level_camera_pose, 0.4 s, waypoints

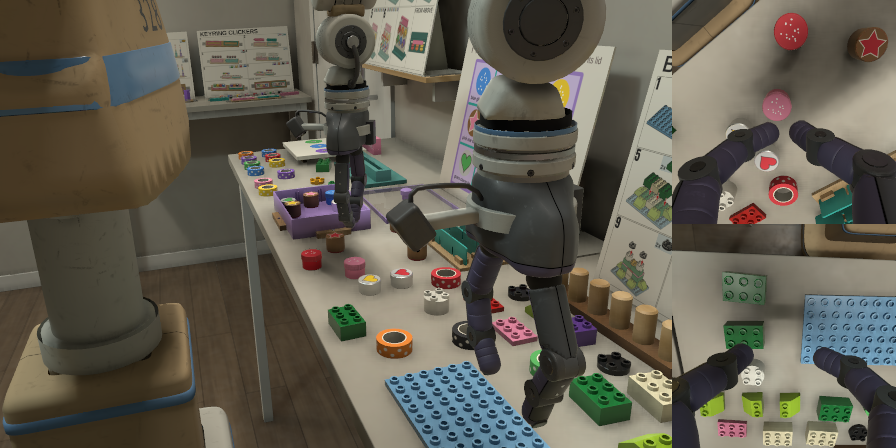R 109 246 366, 0 100 0, -26 0 96, 43, tips 0 -30 146, 0 29 146. L 9 274 818, 0 100 0, 31 0 95, 7, tips 0 12 146, 0 -11 146. Base. Camera 363, -2 33 94, 100 5 0
R527561341500600500474500596043t500500500i500500500 L502568455500600500531500595007t500500500i500500500 B500500500

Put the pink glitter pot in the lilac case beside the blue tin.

R527561342500600500474500596043t500501499 L503568452500600500531500595007i500501500
